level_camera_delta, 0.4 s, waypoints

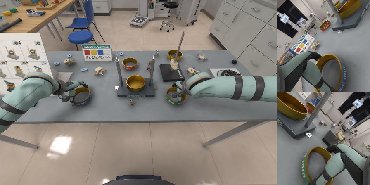R 195 445 334, 0 100 -1, 0 1 100, 81, tips 13 -16 100, 18 94 101, 3 93 104. L -303 446 332, 0 100 0, -25 0 -97, 81, tips 13 20 99, 17 -96 100, 3 -94 104. Base. Head 0 36. Camera 474, 0 79 62, 100 0 0

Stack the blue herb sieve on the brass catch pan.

R500501500500500500500t500508502i499487504m501491501 L500500500500500499500t500484505i500510503m500509502 B500500500
